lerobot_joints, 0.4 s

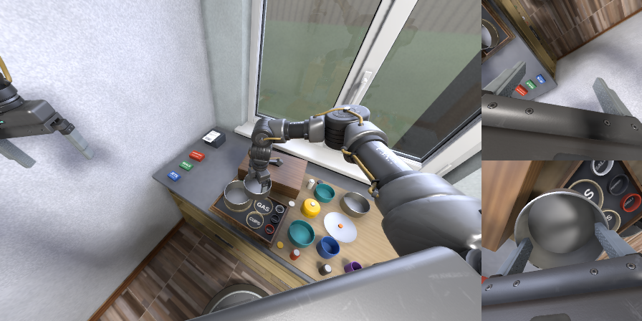R joints 84 23 -106 86 -72 -4 54, 546 -191 161, 0 0 -100, -99 -16 0, 102. L joints 146 37 -131 108 -76 39 150, 470 330 521, 0 0 -100, 0 100 0, 110. Torso joints 841. Base. Camera 129 -18 778, 68 -15 -72, -22 -98 0
{"right_j1.pos": 84.3, "right_j2.pos": 22.5, "right_j3.pos": -105.8, "right_j4.pos": 85.8, "right_j5.pos": -71.9, "right_j6.pos": -3.9, "right_j7.pos": 54.4, "right_grip.pos": 92, "left_j1.pos": 145.8, "left_j2.pos": 37.4, "left_j3.pos": -130.6, "left_j4.pos": 108.5, "left_j5.pos": -75.7, "left_j6.pos": 38.9, "left_j7.pos": 150.3, "left_grip.pos": 100, "t1.pos": 840.9, "forward.pos": 0.0, "left.pos": 0.0, "turn_left.pos": 0.0}

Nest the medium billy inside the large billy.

{"right_j1.pos": 82.7, "right_j2.pos": 10.3, "right_j3.pos": -105.0, "right_j4.pos": 73.6, "right_j5.pos": -72.3, "right_j6.pos": -2.4, "right_j7.pos": 54.9, "right_grip.pos": 96, "left_j1.pos": 145.8, "left_j2.pos": 37.4, "left_j3.pos": -130.5, "left_j4.pos": 108.5, "left_j5.pos": -75.7, "left_j6.pos": 39.0, "left_j7.pos": 150.4, "left_grip.pos": 100, "t1.pos": 840.9, "forward.pos": -0.1, "left.pos": 0.0, "turn_left.pos": 0.0}
